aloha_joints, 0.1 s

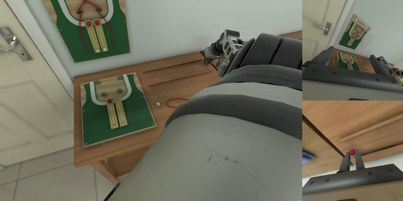R joints -5 50 46 49 43 -62 -17, 257 -775 835, 32 -31 -90, 69 72 0, 16. L joints 5 39 -6 138 -104 43 0, 399 93 1147, 55 -83 -7, -78 -54 32, 110. Torso joints 476. Base. Head -52 52. Camera 87 -59 1342, 38 -48 -79, -78 -62 0
[0.096, 0.683, -0.097, 2.407, -1.809, 0.757, -0.004, 1.00, -0.080, 0.877, 0.805, 0.860, 0.757, -1.087, -0.290, 0.14, 0.476, 0.000, 0.000, 0.000, -0.902, 0.907]

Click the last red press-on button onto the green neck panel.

[0.096, 0.683, -0.097, 2.407, -1.808, 0.757, -0.004, 1.00, -0.158, 0.860, 0.852, 1.048, 0.751, -1.196, -0.207, 0.00, 0.476, 0.000, 0.000, 0.000, -0.901, 0.906]
